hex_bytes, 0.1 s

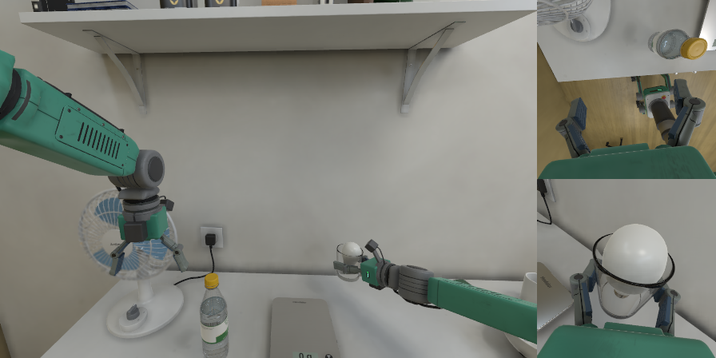R 252 436 681, -50 25 83, 86 0 52, 75. L -246 299 432, 0 100 0, 100 0 8, 116. Base. Camera 559, 0 23 97, 100 0 0

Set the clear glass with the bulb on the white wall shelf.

8127FD7F98008008006D7800800800800800800000800800800
